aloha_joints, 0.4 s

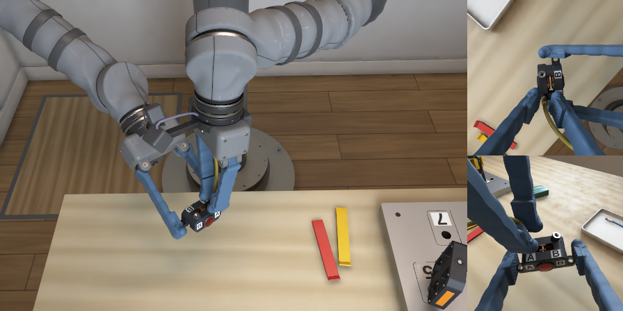R joints 82 26 -115 88 -1 -26 97, 695 25 86, 68 59 -44, 71 -68 19, 72. L joints 66 8 -51 65 88 -120 -156, 686 50 126, 19 -6 -98, -84 -53 -13, 13. Camera 1055 113 698, -62 -5 -78, -6 100 -2
[1.156, 0.133, -0.896, 1.128, 1.535, -2.094, -2.719, 0.10, 1.439, 0.447, -2.010, 1.539, -0.011, -0.452, 1.684, 0.58]

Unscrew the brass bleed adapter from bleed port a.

[1.156, 0.132, -0.896, 1.127, 1.535, -2.094, -2.716, 0.00, 1.439, 0.448, -2.009, 1.539, -0.012, -0.452, 1.685, 0.50]
